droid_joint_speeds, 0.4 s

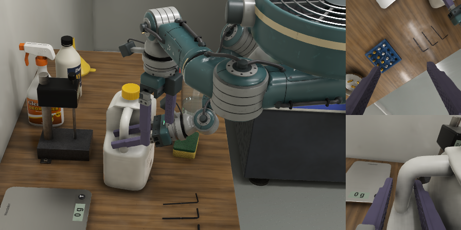R joints 43 19 -108 62 -36 -62 -50, 466 -141 1061, 95 -5 -32, -4 -100 3, 36. L joints 87 20 -85 85 87 -94 -147, 370 70 1253, 0 0 -100, -52 -86 0, 80. Torso joints 859. Camera 384 971 1905, -4 -82 -57, -100 1 6

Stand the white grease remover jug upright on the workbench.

[-0.07, 0.28, -0.02, 0.73, -0.04, -0.45, -0.23, 0.55, 0.00, 0.00, 0.00, 0.00, 0.00, 0.00, 0.00, 0.00, 0.000]
